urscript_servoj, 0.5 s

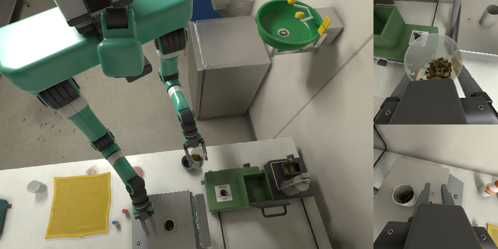R joints -6 4 79 -27 -40 37, 459 -220 204, 72 -21 -66, -29 -96 -1, 24. L joints -12 -22 115 0 -50 0, 313 132 235, 67 -14 -73, -21 -98 0, 71. Torso joints 610. Base. Camera 536 -78 1273, -37 24 -90, 55 84 0
servoj([-0.1084, 0.0778, 1.3748, -0.4651, -0.7007, 0.6441]) # right
rq_move(178) # right
servoj([-0.2122, -0.3833, 2.0122, -0.0014, -0.8762, -0.0014]) # left
rq_move(29) # left
set_torso([0.610])
set_base([0.000, 0.000, 0.0000])

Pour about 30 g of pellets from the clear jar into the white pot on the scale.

servoj([0.0964, -0.0176, 1.4839, -0.3227, -0.6584, 0.4299]) # right
servoj([-0.2150, -0.3843, 2.0138, -0.0051, -0.8766, 0.0037]) # left
rq_move(43) # left
set_base([0.012, 0.036, 0.0567])
